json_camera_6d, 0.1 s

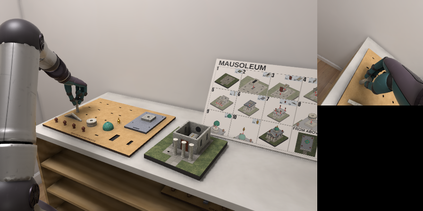R -365 -18 1106, 0 92 40, 51 -34 79, 4, tips 15 36 125, 24 56 126, 6 54 126, -10 40 66, -21 39 60. Base. Camera 486, 0 -92 -40
{"arm": {"position": [-0.365, -0.018, 1.106], "rotation": [-0.862, -0.201, 0.465, 0.507, -0.343, 0.791], "gripper": 0.004, "thumb": [0.015, 0.036, 0.125], "index": [0.024, 0.056, 0.126], "middle": [0.006, 0.054, 0.126], "ring": [-0.010, 0.040, 0.066], "little": [-0.021, 0.039, 0.060]}, "base": [0.000, 0.000, 0.000]}

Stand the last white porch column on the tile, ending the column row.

{"arm": {"position": [-0.366, -0.018, 1.106], "rotation": [-0.862, -0.201, 0.465, 0.507, -0.343, 0.791], "gripper": 0.000, "thumb": [0.016, 0.051, 0.121], "index": [0.023, 0.048, 0.124], "middle": [0.006, 0.051, 0.124], "ring": [-0.010, 0.040, 0.063], "little": [-0.021, 0.039, 0.057]}, "base": [0.000, 0.000, 0.000]}
